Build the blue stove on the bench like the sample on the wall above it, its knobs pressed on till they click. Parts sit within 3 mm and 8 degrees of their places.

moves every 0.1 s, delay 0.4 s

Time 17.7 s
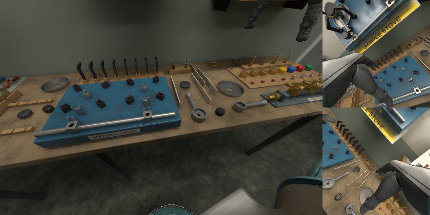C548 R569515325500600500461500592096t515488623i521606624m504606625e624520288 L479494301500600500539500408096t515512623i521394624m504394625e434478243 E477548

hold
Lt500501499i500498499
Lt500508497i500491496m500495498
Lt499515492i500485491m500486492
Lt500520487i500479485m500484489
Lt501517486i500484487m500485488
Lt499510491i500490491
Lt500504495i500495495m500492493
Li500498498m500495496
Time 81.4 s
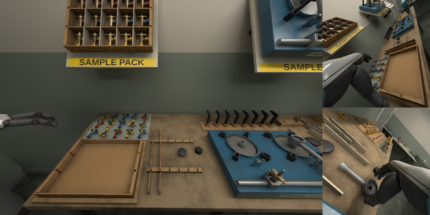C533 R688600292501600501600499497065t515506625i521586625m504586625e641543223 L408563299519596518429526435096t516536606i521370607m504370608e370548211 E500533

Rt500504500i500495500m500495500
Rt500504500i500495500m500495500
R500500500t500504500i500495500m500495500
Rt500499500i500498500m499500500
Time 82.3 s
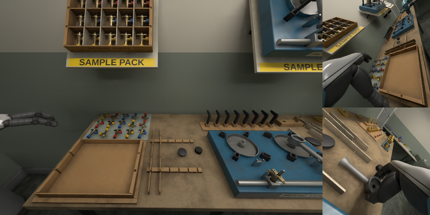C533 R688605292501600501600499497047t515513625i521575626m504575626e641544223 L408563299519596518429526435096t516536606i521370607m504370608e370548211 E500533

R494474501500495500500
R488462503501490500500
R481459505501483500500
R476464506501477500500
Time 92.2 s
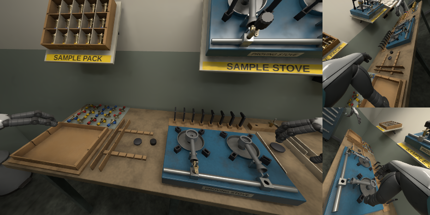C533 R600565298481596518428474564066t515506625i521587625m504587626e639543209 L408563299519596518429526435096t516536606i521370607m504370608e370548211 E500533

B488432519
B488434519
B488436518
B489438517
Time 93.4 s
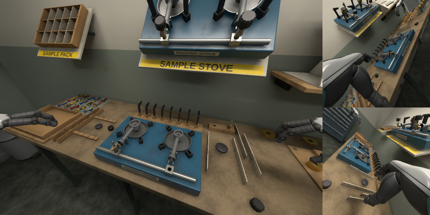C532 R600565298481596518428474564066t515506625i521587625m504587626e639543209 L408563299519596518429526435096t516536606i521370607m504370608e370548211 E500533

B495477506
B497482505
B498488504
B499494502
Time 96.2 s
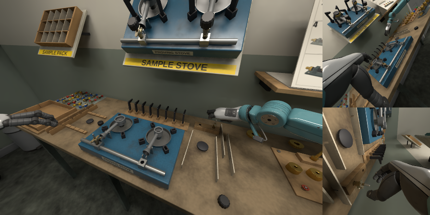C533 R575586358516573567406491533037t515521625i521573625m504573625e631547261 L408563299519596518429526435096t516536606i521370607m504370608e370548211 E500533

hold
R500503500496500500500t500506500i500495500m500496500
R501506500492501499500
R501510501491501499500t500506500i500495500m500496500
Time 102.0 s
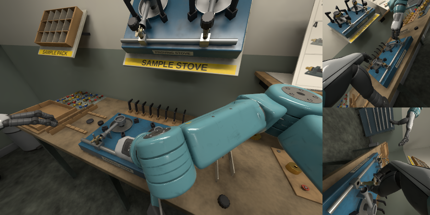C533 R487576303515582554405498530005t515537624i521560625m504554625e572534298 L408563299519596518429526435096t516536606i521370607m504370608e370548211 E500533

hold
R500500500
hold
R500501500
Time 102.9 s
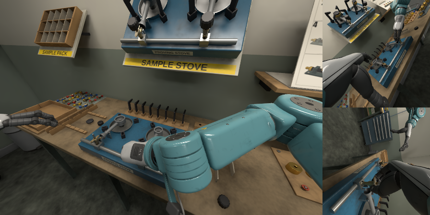C533 R488580303503583556401493515005t515537624i520560625m504554625e579539298 L408563299519596518429526435096t516536606i521370607m504370608e370548211 E500533

hold
hold
hold
Rt502508498i500492498m500498500
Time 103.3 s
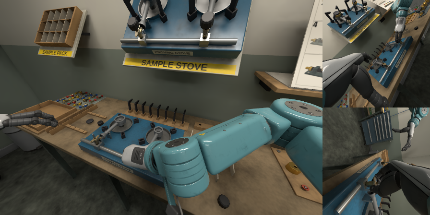C533 R488584303502583556401493515004t514537623i520560625m504554625e579542298 L408563299519596518429526435096t516536606i521370607m504370608e370548211 E500533

Rt500499500i500499500m500499500
Ri500501500m500501500
Rt500498500i500501500m500502500
R500499500t500498500i500502500m500503500
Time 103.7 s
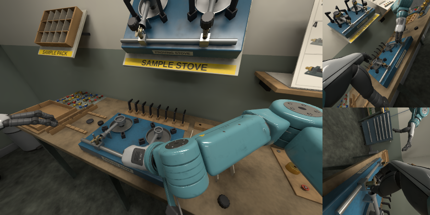C533 R488584303502583556401493515004t514538623i520560625m504554625e579542298 L408563299519596518429526435096t516536606i521370607m504370608e370548211 E500533

Rt500498500i500503500m500503500
Rt501491501i500508500m500512500
Rt501486501i500514500m500517500
Rt501481501i500517500m500520500
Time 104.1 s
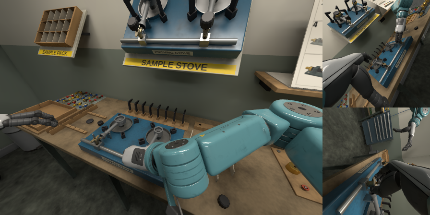C533 R488584303503583556401493515008t513536624i521562625m504555625e579542298 L408563299519596518429526435096t516536606i521370607m504370608e370548211 E500533

Rt501481500i500518500m500519500
Rt501482500i500516500m500516500
Ri500509500
Ri500502500m500505500
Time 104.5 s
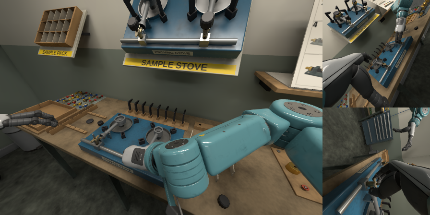C533 R488584303503583556401493515026t514528624i521570626m504566625e579542298 L408563299519596518429526435096t516536606i521370607m504370608e370548211 E500533

hold
hold
hold
R500498500
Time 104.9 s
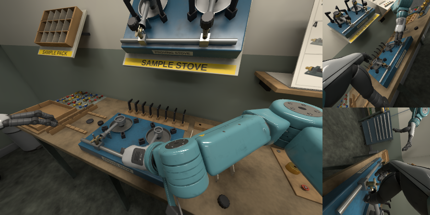C533 R488584303503583556401493515068t515506625i521590626m504587625e579542298 L408563299519596518429526435096t516536606i521370607m504370608e370548211 E500533

R500497500
R500495500
R500493500
R500490500
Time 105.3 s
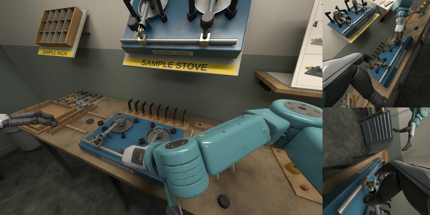C533 R488584303503583556401493515070t515504625i521590626m504589625e579542298 L408563299519596518429526435096t516536606i521370607m504370608e370548211 E500533

R500486500e500487499
R501483500
R502482501
R512480504499502501500
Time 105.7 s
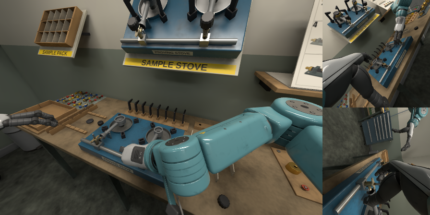C533 R488582303503583556401493515070t515504625i521590626m504589625e579541298 L408563299519596518429526435096t516536606i521370607m504370608e370548211 E500533

R528476510498505502500
R542478514497508502500
R549487515496510503500
R552495515497510503500e551504475
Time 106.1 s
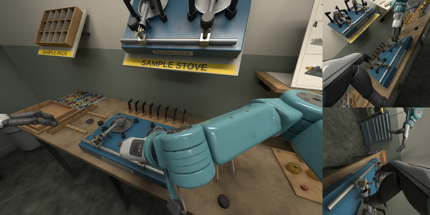C533 R488576303503583556401493515070t515504625i521590626m504589625e580536297 L408563299519596518429526435096t516536606i521370607m504370608e370548211 E500533

R553500515498510503500e550505470
R553502515498511503500
R552503515498511504500
R552502514499511504500
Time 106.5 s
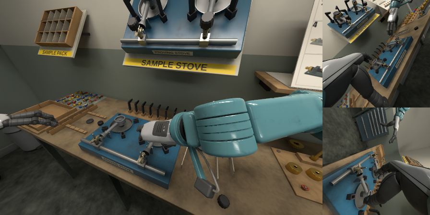C533 R505567308505585552404490526070t515504625i521590626m504589625e597533292 L408563299519596518429526435096t516536606i521370607m504370608e370548211 E500533

R553502513500511504500
R553502513501511504500
R554502512502512504500
R554501511503512504500
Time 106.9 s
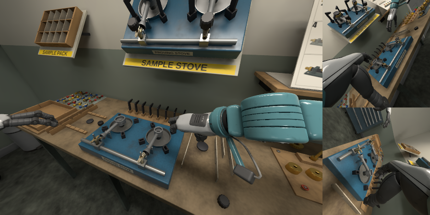C533 R528567315508587548410486541070t515504625i521590626m504589625e618537277 L408563299519596518429526435096t516536606i521370607m504370608e370548211 E500533

R553500510503512504500
R553500510504513504500
R554499509505513504500
R554498508505513504500
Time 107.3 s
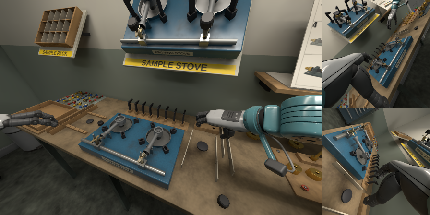C533 R548568320510587547418480554070t515504625i521590626m504589625e633542258 L408563299519596518429526435096t516536606i521370607m504370608e370548211 E500533

R553498508506513504500
R553498508506513503500
R554499508506513502500e502501472
R554499507506513502500e501504476
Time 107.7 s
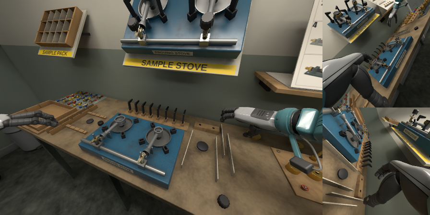C533 R575568325514585550433471568070t515504625i521590626m504589625e639543238 L408563299519596518429526435096t516536606i521370607m504370608e370548211 E500533

R553499506506512503500e499503479
R553500506506512502500
R554502506505512502500
R553504506504511503500
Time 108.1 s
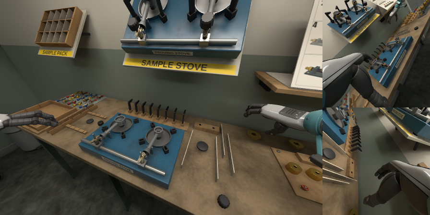C532 R599567328520581554448461577070t515504625i521590626m504589625e641543223 L408563299519596518429526435096t516536606i521370607m504370608e370548211 E500533

R554507505503511504500
R553512505500509505500
R551518505497506507500
R545522505494504508500
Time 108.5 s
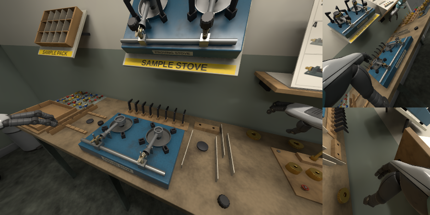C533 R622567331527578557464453581070t515504625i521590626m504589625e640543216 L408563299519596518429526435096t516536606i521370607m504370608e370548211 E500533

R536524504491502509500
R529525503490499510500
R525529503487497511500
R520533504482496512500
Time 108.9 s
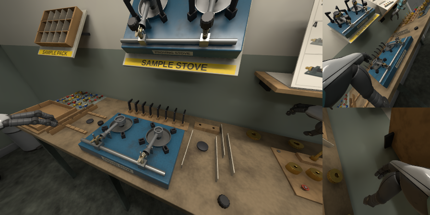C533 R645572333527580553479451584070t515504625i521590626m504589625e640542216 L408563299519596518429526435096t516536606i521370607m504370608e370548211 E500533

R513530504482496511500
R507522503484497509500
R504515501488499505500
R501508501492500502500
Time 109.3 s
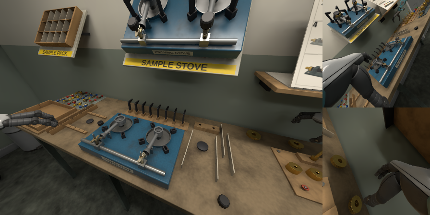C533 R658582334517589542485460590070t515504625i521590626m504589625e641543225 L408563299519596518429526435096t516536606i521370607m504370608e370548211 E500533

R501504501496500501500
R501501500
hold
hold
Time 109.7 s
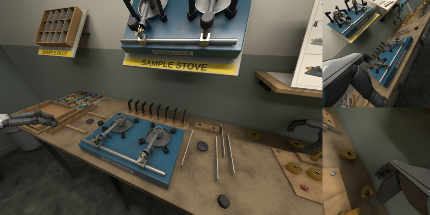C533 R662594335501598519485481597070t515504625i521590626m504589625e639547239 L408563299519596518429526435096t516536606i521370607m504370608e370548211 E500533

hold
hold
R500501501499500500500
hold
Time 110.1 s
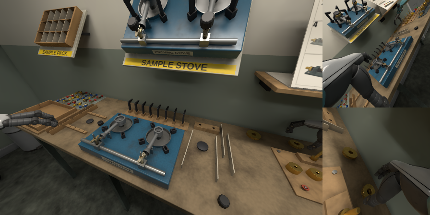C533 R662596335499599514485486598070t515504625i521590626m504589625e639547241 L408563299519596518429526435096t516536606i521370607m504370608e370548211 E500533

hold
hold
R502503500497500500500t500502500i500499500m500497500
R504506501493500500500t500504500i500497500m500495500
R504510501492500500500i500497500m500495500
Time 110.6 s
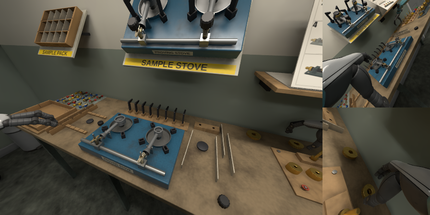C533 R662596335499599513485487598070t515504625i521590626m504589625e638547242 L408563299519596518429526435096t516536606i521370607m504370608e370548211 E500533

R504513501493500499500t500504500i500496500m500495500
R503515500495500499500t500504500i500497500m500495500
R501514500t500504500i500496500m500495500
R500510500t500504500i500496500m500495500
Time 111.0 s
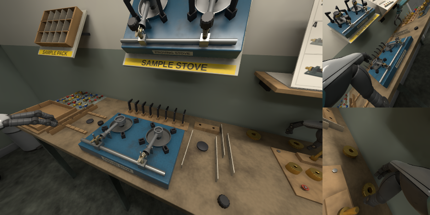C533 R663598335499600508485492598067t515505625i521588626m504586625e638547245 L408563299519596518429526435096t516536606i521370607m504370608e370548211 E500533

R500505500t500504500i500496500m500495500
R500502500t500504500i500496500m500495500
Rt500504500i500495500m500495500
Rt500504500i500495500m500495500
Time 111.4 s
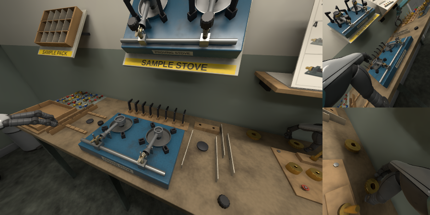C533 R664604335500600501485499599057t515510625i521584626m504580626e636549250 L408563299519596518429526435096t516536606i521370607m504370608e370548211 E500533

Rt500504500i500494500m500500499
Rt500499500i500494500
Ri501494500m500501500
Rt500504499i500497499m500498500
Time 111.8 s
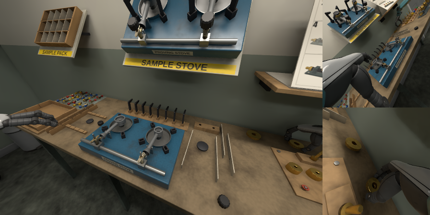C533 R664605335500600501485499599048t515514625i521580626m504575626e636550250 L408563299519596518429526435096t516536606i521370607m504370608e370548211 E500533

R500496500t500512499i500496499m500496500
R500491500503501499500t501518497i500493498m500495499
R497478498510502498500i500492498
R492467496517504497500t501515497i499490498m500493498
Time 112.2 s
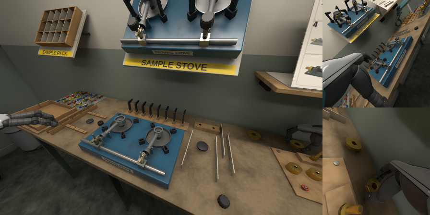C533 R664605335500600501485499599045t515514625i521573626m504575625e636550250 L408563299519596518429526435096t516536606i521370607m504370608e370548211 E500533

R484462494521507496500m500492498
R477465494522509495500
R472471496518509495500
R470478497513507496500
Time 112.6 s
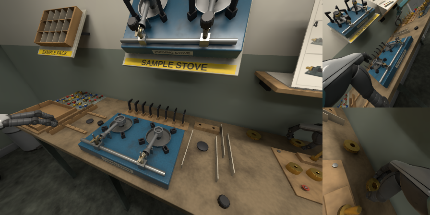C533 R664600335502600507486493599040t516518624i522573625m504574626e637548244 L408563299519596518429526435096t516536606i521370607m504370608e370548210 E500533

R470481498511506497500
R464483498510505498500
R455483499509504498500e500505491
R449484500506501498500
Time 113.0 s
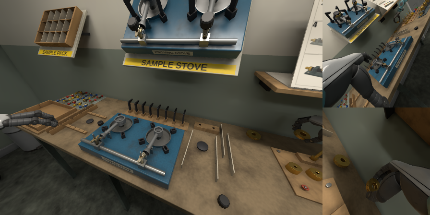C532 R656586334512593535496465594040t516517624i521572625m504573625e641543224 L408563299519596518429526435096t516536606i521370607m504370608e370548211 E500533

R448487500502498499500
R448492500498495501500
R447494501495493502500
R447497502493492502500
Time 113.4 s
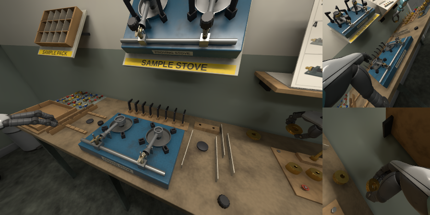C533 R640578333519586547501452587040t516517624i521572625m504573625e640542217 L408563299519596518429526435096t516536606i521370607m504370608e370548211 E500533

R447498502492491502500
R447498502491489502500
R448499502491489502500
R448500503491489502500
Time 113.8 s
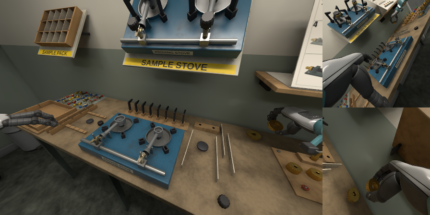C533 R617574333516587547496453588040t516517624i521572625m504573625e640543222 L408563299519596518429526435096t516536606i521370607m504370608e370548211 E500533

R447500503490489502500e491498541
R447500503490489501500
R447499503491489500500t499516497
R447499503491489501500
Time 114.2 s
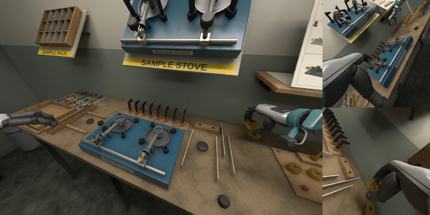C533 R596573333508592539486462592040t516517624i521572625m504573625e640544236 L408563299519596518429526435096t516536606i521370607m504370608e370548211 E500533

R447499503492490500500
R447499503493490500500
R446498503494491500500e470493540
R446498502495492499500e467492538
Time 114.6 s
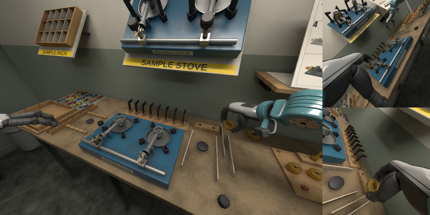C533 R573574334501597526471476593040t516517624i521572625m504573625e634544255 L408563299519596518429526435096t516536606i521370607m504370608e370548211 E500533

R447498502495492499500e463494536
R447498502495492500500e460495533
R447499502496492500500e459494529
R447500502497493499500
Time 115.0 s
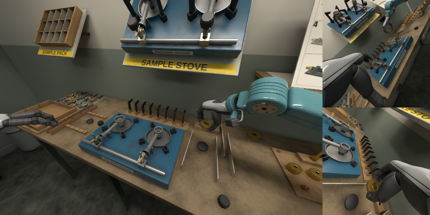C533 R547573335498599513456488589040t515517624i521572625m504573625e622542273 L408563299519597518429526435096t516536606i521370607m504370608e370548211 E500533

R447500502497494499500
R455502502498495500500
R465504501499496500500
R478505501499497500500
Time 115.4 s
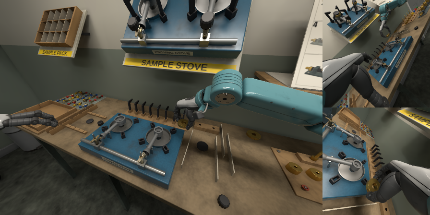C533 R523573335499600505445495583040t515517624i521572625m504573625e605540288 L408563299519596518429526435096t516536606i521370607m504370608e370548211 E500533

R487505500
R494504500
R498502500
hold
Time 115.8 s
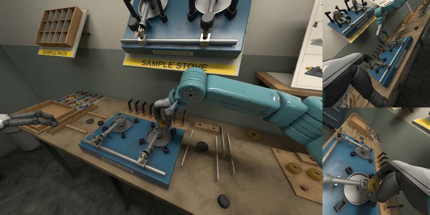C533 R505574336500600501439499579040t515517624i521572625m504573625e588539296 L408563299519596518429526435096t516536606i521370607m504370608e370548211 E500533

hold
hold
R500502500501500500500
R500503501503500500500
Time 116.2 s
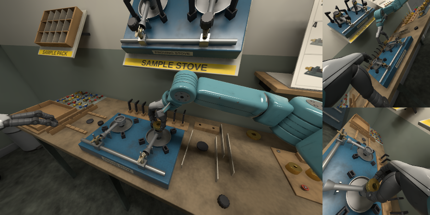C533 R500576336500600501438499578040t515517624i521572625m504573625e585540297 L408563299519596518429526435096t516536606i521370607m504370608e370548211 E500533

R499504501503500500500
R499505500502500500500
R500509500
R500510500e502502500
R500507500t501516498
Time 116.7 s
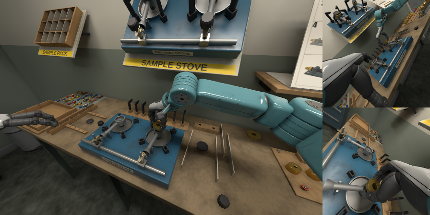C533 R500577336500600503438498578040t515517624i521572625m504573625e585541297 L408563299519596518429526435096t516536606i521370607m504370608e370548211 E500533

hold
hold
R500500500t500508499i500496499m500497499
R500499500t499500500i500501500m500500501
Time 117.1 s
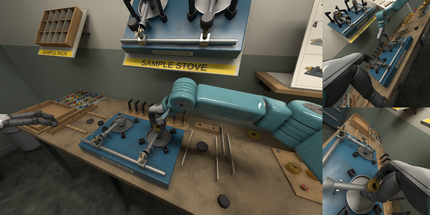C533 R500581336500600504438496578040t515517624i521572625m504573625e586542297 L408563299519596518429526435096t516536606i521370607m504370608e370548211 E500533

R500495500t500499500m500501500
R501490500t500499500i500502500m500502500
R502486500501500500500t500498499i500502500m500502499
R507487499502500501500t500498500i500503500m500503500
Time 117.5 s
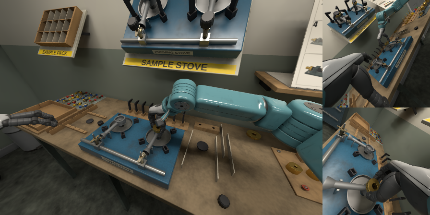C533 R500581336500600504438496578040t516517625i521572625m504572625e586542296 L408563299519596518429526435096t516536606i521370607m504370608e370548211 E500533

R523492496504502502500t500493500i500510500m500509500
R540498493507504504500t500488500i500515500m500514500
R550503492509505504500t500485500i500518500m500517500
R554506492510505504500t500490500e554510468
